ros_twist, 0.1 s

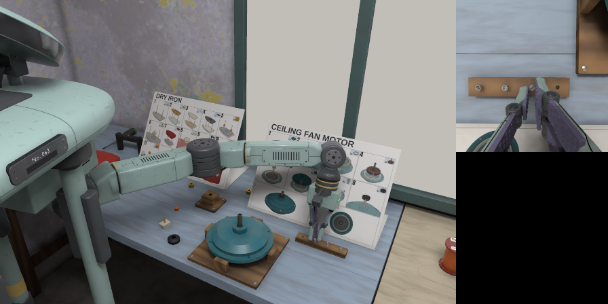R 517 -585 814, -26 6 -97, 22 98 0, 8. Base. Camera -411 -629 1569, 84 28 -47, 31 -95 -2

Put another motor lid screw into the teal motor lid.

twist: {linear: {x: 0.000, y: 0.000, z: 0.090}, angular: {x: 0.00, y: 0.00, z: 0.00}}
gripper: {position: 0.000}
cmd_vel: {linear: {x: 0.000, y: 0.000}, angular: {z: 0.00}}
